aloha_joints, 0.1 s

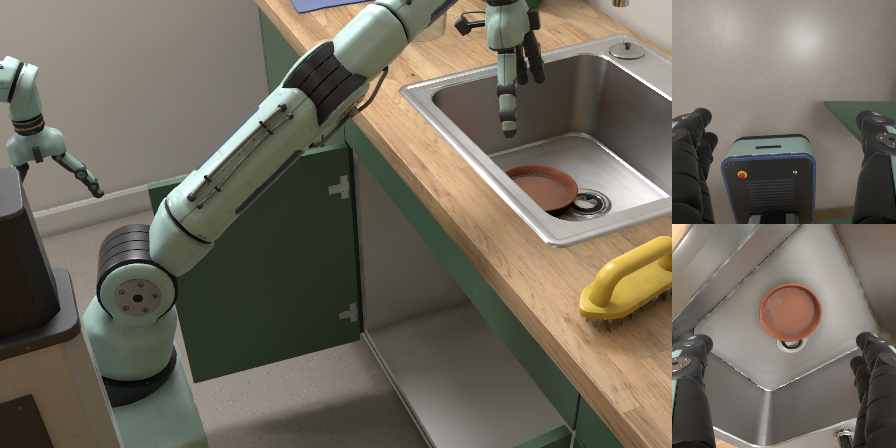R joints -80 -30 -122 33 -95 126 -75, 112 -909 786, -13 -16 -98, 75 -66 1, 152, tips 0 -92 176, 15 90 178, -15 91 178. L joints -37 60 -12 71 -28 71 106, 625 -107 497, 0 0 -100, 0 -100 0, 152, tips 0 92 177, 15 -91 178, -15 -91 178. Torso joints 246. Camera -987 -204 1492, 76 -25 -60, -36 -93 -6
[-0.654, 1.050, -0.201, 1.232, -0.487, 1.241, 1.847, 1.00, 0.000, 0.092, 0.177, 0.015, -0.091, 0.178, -0.015, -0.091, 0.178, -1.393, -0.520, -2.130, 0.578, -1.649, 2.196, -1.302, 1.00, 0.000, -0.092, 0.176, 0.015, 0.090, 0.178, -0.015, 0.091, 0.178, 0.246]

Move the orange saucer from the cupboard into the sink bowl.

[-0.653, 1.050, -0.201, 1.232, -0.487, 1.241, 1.847, 1.00, 0.000, 0.092, 0.177, 0.015, -0.091, 0.178, -0.015, -0.091, 0.178, -1.303, -0.416, -2.074, 0.709, -1.589, 2.214, -1.249, 1.00, 0.000, -0.093, 0.176, 0.015, 0.091, 0.178, -0.015, 0.091, 0.178, 0.246]
